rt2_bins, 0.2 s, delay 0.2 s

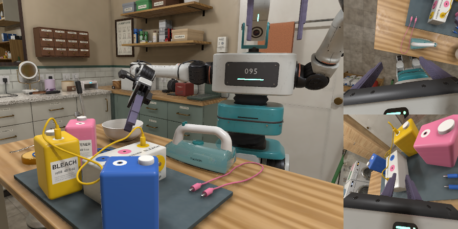R 512 -341 1019, 79 17 -59, -40 -59 -70, 32. L 366 72 1297, 0 0 -100, 0 -100 0, 128. Base. Camera 1211 70 1224, -91 -35 -21, -36 93 1

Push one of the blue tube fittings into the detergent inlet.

0 118 115 131 151 157 103 192 128 128 128 128 128 128 0 128 128 128
